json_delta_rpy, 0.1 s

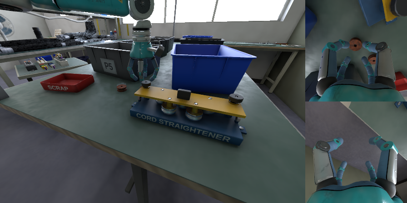R 353 -296 194, 0 1 -100, 99 -16 0, 80, tips 0 -47 123, 47 0 123, 0 46 123, -46 0 123. L 533 218 55, 1 0 -100, -96 -28 -1, 46, tips 0 30 123, 29 0 123, 0 -30 123, -29 0 123. Base. Head 22 32. Camera 161 33 211, 78 31 -54, 37 -93 0

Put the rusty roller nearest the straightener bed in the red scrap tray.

{"right": {"position": {"x": -3.2, "y": -8.7, "z": -0.1}, "grip": 0.64}, "left": {"grip": 0.37}}
